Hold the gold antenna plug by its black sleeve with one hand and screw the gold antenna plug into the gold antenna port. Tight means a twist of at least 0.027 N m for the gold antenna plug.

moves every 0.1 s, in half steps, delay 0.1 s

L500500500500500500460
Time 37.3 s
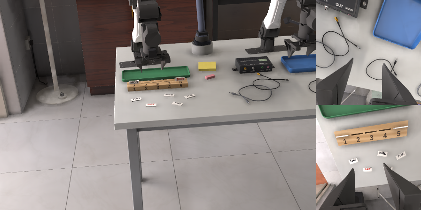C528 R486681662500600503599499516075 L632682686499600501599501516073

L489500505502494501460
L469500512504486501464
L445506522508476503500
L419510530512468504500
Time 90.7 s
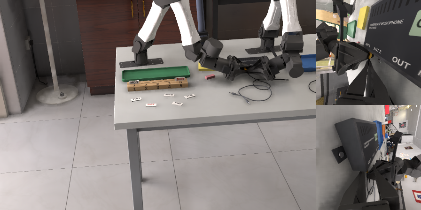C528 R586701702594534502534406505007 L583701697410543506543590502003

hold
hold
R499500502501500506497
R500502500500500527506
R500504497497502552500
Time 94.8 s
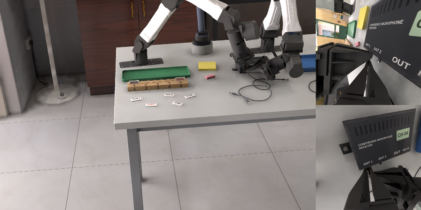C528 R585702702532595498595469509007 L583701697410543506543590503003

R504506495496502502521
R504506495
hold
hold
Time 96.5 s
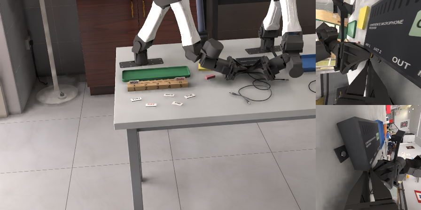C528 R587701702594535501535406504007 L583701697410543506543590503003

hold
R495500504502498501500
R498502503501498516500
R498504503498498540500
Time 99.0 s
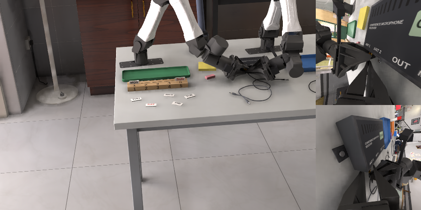C528 R587702702592538501538408504013 L583701697410543506543590503003

hold
R496500505501496498497
hold
hold
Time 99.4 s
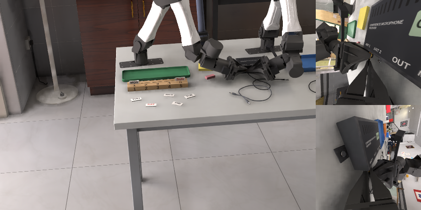C528 R586701702594535500535406504007 L583701697410543506543590503003

hold
R498502503499498514500
R499504502499498539500
R497506498497500562500
R497506498494500572500
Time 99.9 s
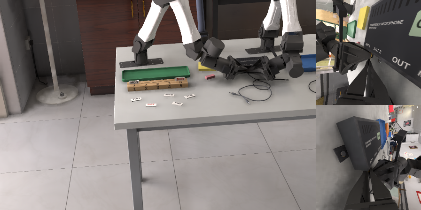C528 R586702702586551502551414505007 L583701697410543506543590503003

R497506498492502576500
R497506498491502577500
R498504496489504576500
R498504496489502576500
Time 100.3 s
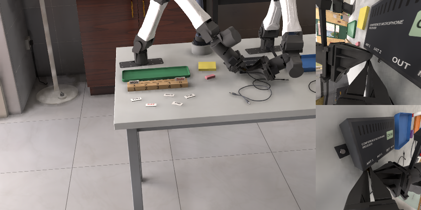C528 R586702702560580501580440507007 L583701697410543506543590503003

R500502497491502560500
hold
hold
hold
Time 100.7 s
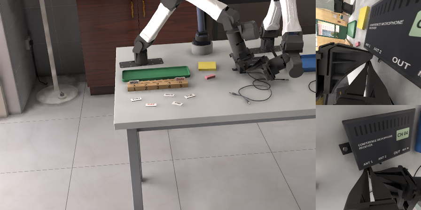C528 R585702702532595497595468508007 L583701697410543506543590503003

R505504496499502502521
hold
hold
R508502496496500499500
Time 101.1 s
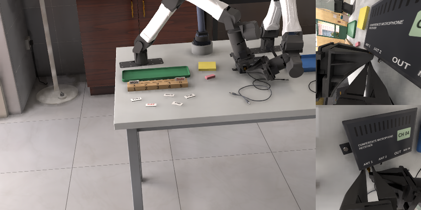C528 R584702703530595498595470508028 L583701697410543506543590503003

hold
R509504494499502477500
R511504495503502445500
R513504499505500415500
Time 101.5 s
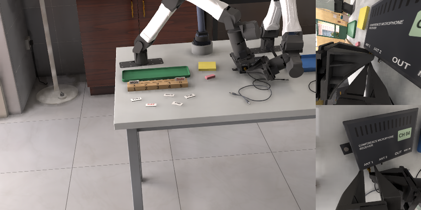C528 R585702702542591498591459507028 L583701697410543506543590503004

R508502499506498400496
R503496500507498399500
R494494501506500403500
R489490502505500425500
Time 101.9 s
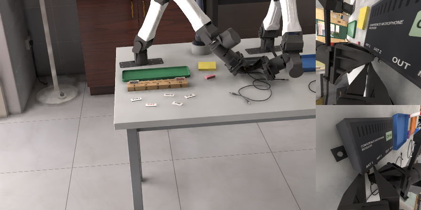C528 R587703702585552501552415505024 L583701697410543506543590503004

R489492505503498455483
hold
hold
R496502505501498498497
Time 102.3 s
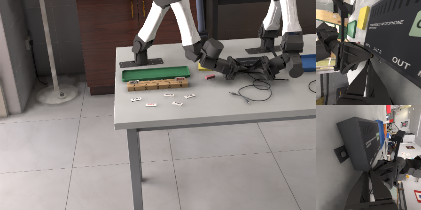C528 R587701702594535501535406504007 L583701697410543506543590503004

hold
hold
hold
R498502503501498516500
R499504502499498539500
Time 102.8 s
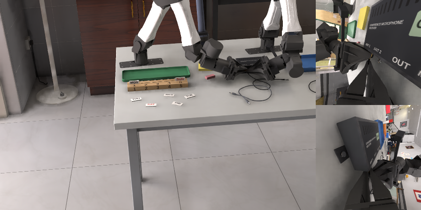C528 R587701702594535501535406505007 L583701697410543506543590503004

R497506498497500562500
R496508499494502572500
R496506499492504579500
R497506498491504577500
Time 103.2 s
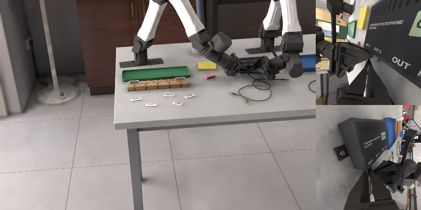C528 R586702703573568502568427506007 L583701697410543506543590503004

R497504498491502577500
R498504496490502575500
R498504496491502560500
R501502496494502535500
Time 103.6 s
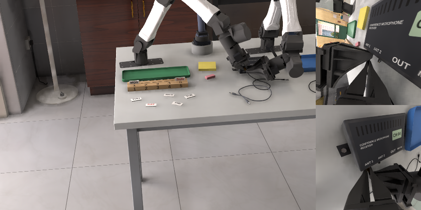C528 R585702703537593498593464508007 L583701697410543506543590503004

hold
hold
hold
R505504496497502500521
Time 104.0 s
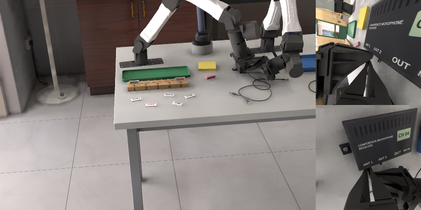C528 R585702703531595498595469509007 L583701697410543506543590503004

hold
R505504496
hold
hold
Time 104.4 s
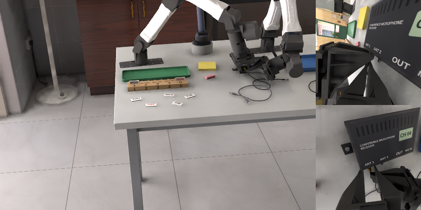C528 R584702703530595497595470508028 L583701697410543506543590503004

R512504494499500477500
R514502495501502444500
R516502499505500415500
R510500500507500399496
R503494500507498399500
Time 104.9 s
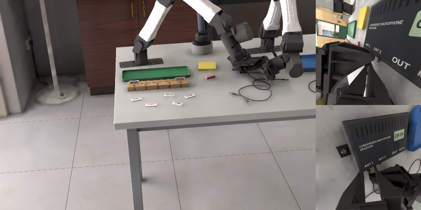C528 R587703702566575500575434506025 L583701697410543506543590503004

R497492500506500400500
R489488502505500425500
R491492506503498455482
hold
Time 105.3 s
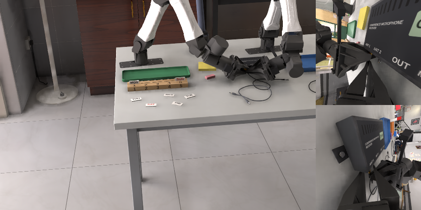C528 R587701702593536501536407504008 L583701697410543506543590503004

hold
hold
R495502504501498498497
R498502503499498514500
R499504502499498539500
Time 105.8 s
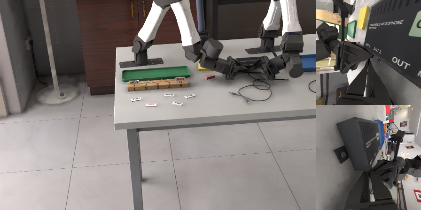C528 R587701702593536501536407505008 L583701697410543506543590503004

R497506498497500562500
R495506496494502572500
R497506498492502576500
R497506498491502577500
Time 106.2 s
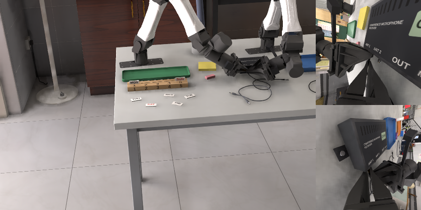C528 R586702703577564502564423506008 L583701697410543506543590503004

R498504496489502579500
R498504496489502576500
R499502494491502560500
R501502496
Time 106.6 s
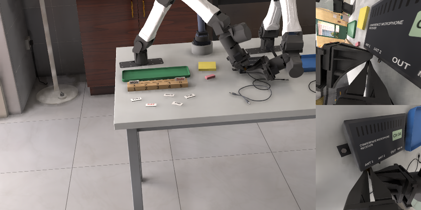C528 R585702703536593499593464509008 L583701697410543506543590503004

R504502495495502514500
hold
hold
R505504496497502500520
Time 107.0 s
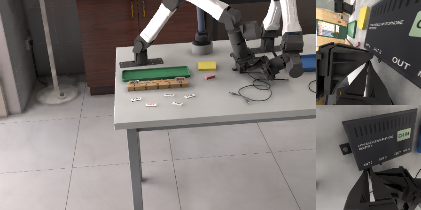C528 R585702703531595498595469509008 L583701697410543506543590503004

hold
hold
hold
hold
R512502494498502476500
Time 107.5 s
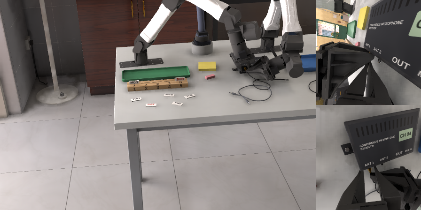C528 R584702703530595498595471508027 L583701697410543506543590503004

R514502495501502444500
R514502498504500414500
R508500499507500399496
R503494500507500399500
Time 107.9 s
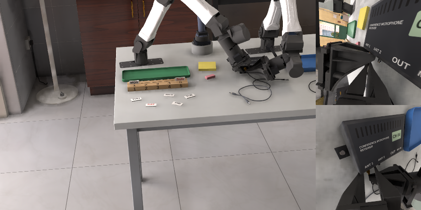C528 R587703702572569500569428506024 L583701697410543506543590503004

R497492500507500401500
R489488502504500426500
R489492505502498457483
hold
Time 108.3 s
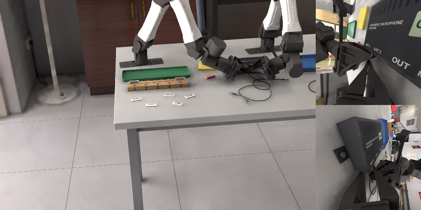C528 R587702702593536500536407504008 L583701697410543506543590503004

hold
hold
R496500505503496500497
R498502503502496514500
R498504503499498539500
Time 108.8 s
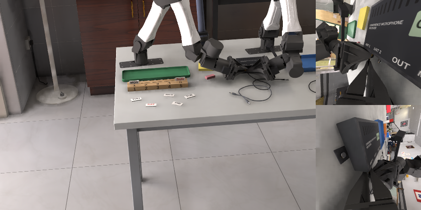C528 R587701702593537501536407505008 L583701697410543506543590503004

R496506499498500560500
R495506496494502572500
R495506496493502577500
R495504496492502579500
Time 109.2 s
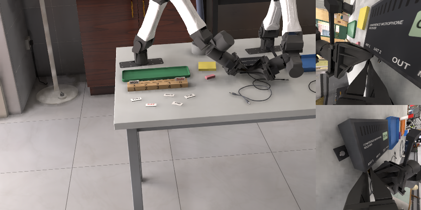C528 R586702703573568502568427506008 L583701697410543506543590503004

R496504495491504577500
R498504493489504576500
R499504494489502559500
R502504494492502534500
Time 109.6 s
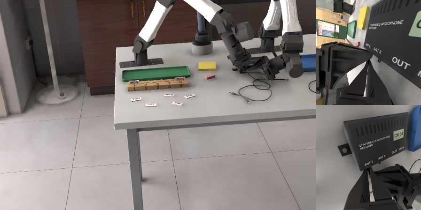C528 R585702703534594498594466509007 L583701697410543506543590503004

hold
hold
hold
R504506495497502500521
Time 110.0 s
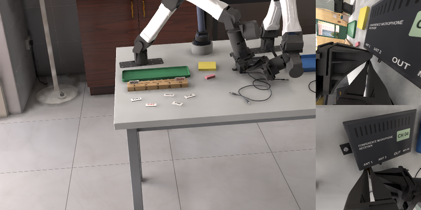C528 R585702703531595498595469509007 L583701697410543506543590503004

hold
R505508496
hold
R504508495499502492500
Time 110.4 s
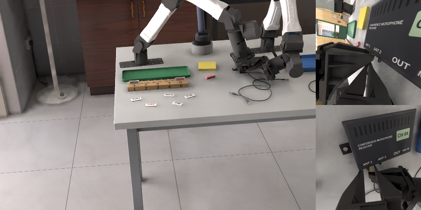C528 R585702702532595497595468509028 L583701697410543506543590503004

R505506496501502461500
R508506499505500429500
R504504498507500409500
R501500498507500401496
